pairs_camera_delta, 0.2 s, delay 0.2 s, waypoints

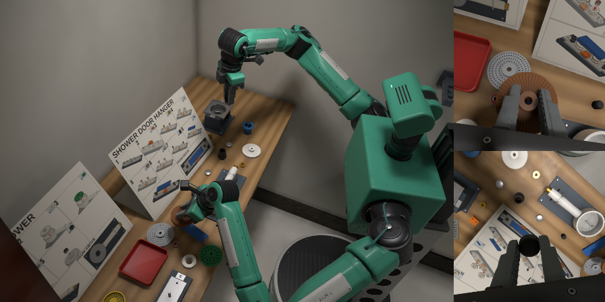R 7 -180 1217, -6 69 73, 40 68 -61, 25. L -143 194 1145, -64 37 68, 31 -68 66, 22. Camera 1100, 5 -69 -72

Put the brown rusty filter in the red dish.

R: position x=+0 y=+0 z=+0 rotation rx=+0.1 ry=-0.5 rz=-0.6 grip=-25 | L: position x=-71 y=+57 z=-46 rotation rx=+0.4 ry=-5.2 rz=-5.1 grip=-22
